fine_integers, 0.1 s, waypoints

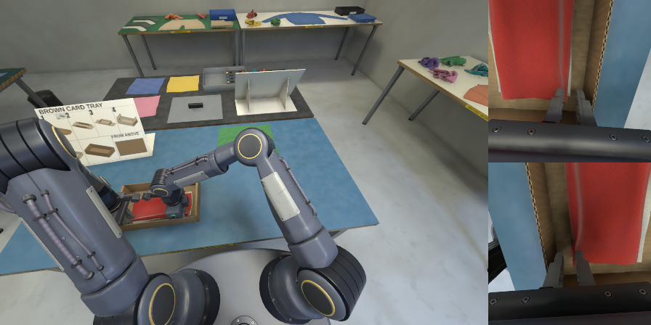R 357 206 44, -5 1 -100, 100 1 -5, 17. L 357 413 44, -4 0 -100, -100 1 4, 17. Base. Camera 48 -7 735, 62 -8 -78, -13 -99 0
35738,20591,4356,-21876,-21984,484,1705,35701,41280,4445,21935,-22064,-496,1698,0,0,0

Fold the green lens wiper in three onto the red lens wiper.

35960,20620,5751,-21985,-22128,333,1704,35750,41313,5626,22008,-22131,-324,1698,5,-38,-1
